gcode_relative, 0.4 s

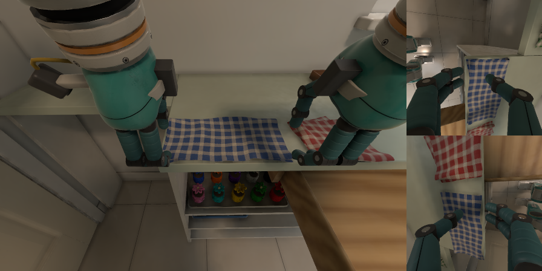R 366 -159 874, 32 -1 -95, -95 0 -32, 40, tips 0 -29 145, 12 28 147, -12 28 147. L 363 68 873, 30 1 -95, 95 0 30, 40, tips 0 29 146, 12 -28 146, -12 -28 146. Base. Head 0 44. Camera 190 0 1045, 72 0 -69, 0 -100 0

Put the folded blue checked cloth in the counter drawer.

T1 G91 G1 X-1.0 Y0.9 Z1.1 A0.0 B0.5 C-1.5 S41.0
T2 G91 G1 X4.0 Y-2.0 Z1.1 A0.0 B0.5 C-1.0 S40.8
